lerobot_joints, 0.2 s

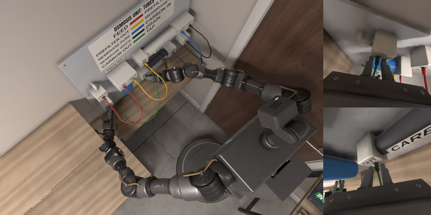R joints 48 3 -49 72 -29 -47 -85, 702 64 1057, 65 44 -62, 6 -85 -53, 22. L joints 36 44 -59 56 14 44 -24, 684 366 1049, 74 -67 7, -1 9 100, 22. Torso joints 914. Base. Camera 194 398 2321, 23 -20 -95, -64 -77 1
{"right_j1.pos": 48.3, "right_j2.pos": 2.6, "right_j3.pos": -49.1, "right_j4.pos": 71.9, "right_j5.pos": -29.4, "right_j6.pos": -46.8, "right_j7.pos": -84.6, "right_grip.pos": 20, "left_j1.pos": 36.5, "left_j2.pos": 44.5, "left_j3.pos": -59.3, "left_j4.pos": 56.2, "left_j5.pos": 13.6, "left_j6.pos": 44.5, "left_j7.pos": -24.0, "left_grip.pos": 20, "t1.pos": 913.7, "forward.pos": 0.0, "left.pos": 0.0, "turn_left.pos": 0.0}

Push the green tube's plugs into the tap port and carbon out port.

{"right_j1.pos": 48.4, "right_j2.pos": 2.6, "right_j3.pos": -48.9, "right_j4.pos": 71.7, "right_j5.pos": -29.9, "right_j6.pos": -46.3, "right_j7.pos": -84.7, "right_grip.pos": 24, "left_j1.pos": 36.7, "left_j2.pos": 44.3, "left_j3.pos": -59.4, "left_j4.pos": 55.5, "left_j5.pos": 13.3, "left_j6.pos": 45.3, "left_j7.pos": -23.9, "left_grip.pos": 24, "t1.pos": 913.7, "forward.pos": -0.2, "left.pos": 0.0, "turn_left.pos": 0.0}
